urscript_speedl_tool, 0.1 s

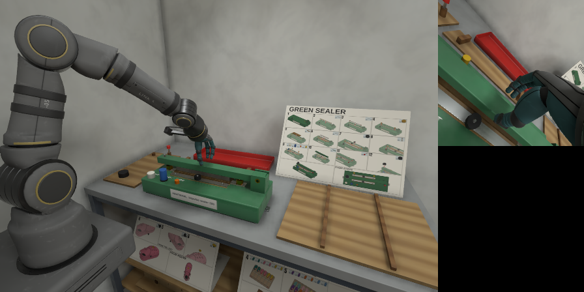R -57 306 708, 1 100 4, 47 -4 88, 42, tips 13 12 105, 20 67 106, 5 67 106. Base. Camera 437, -1 34 94, 100 3 0

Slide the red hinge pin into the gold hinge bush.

speedl(in_tool([0.187, 0.095, 0.008, 0.01, 0.00, 0.20]), a=5)
rq_move(153)
set_thumb([0.000, 0.000, 0.000])
set_index([0.000, 0.000, 0.000])
set_middle([0.000, -0.011, 0.000])
set_base([0.000, 0.000, 0.00])
